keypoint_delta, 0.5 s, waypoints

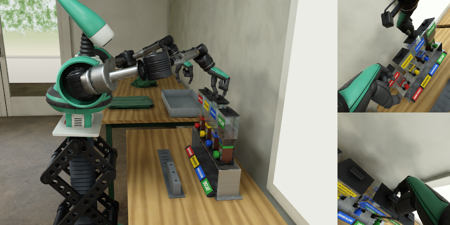R 243 344 1370, 3 98 -19, 99 0 14, 2, tips 15 36 124, 16 60 125, 6 45 62, -10 42 56, -22 42 51. L 88 323 1586, 0 100 0, -98 0 22, 25, tips 15 -19 124, 15 -75 125, 6 -43 74, -10 -40 66, -21 -39 59. Base. Camera 1484, 1 30 95, 100 -2 0

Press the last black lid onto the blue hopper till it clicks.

R499509500509500501501500499t502516495i503484494m500500500r499500500l500500500 L500500500504500499495500501t500500500i500500499m500500500r500500500l500500500 B500500500
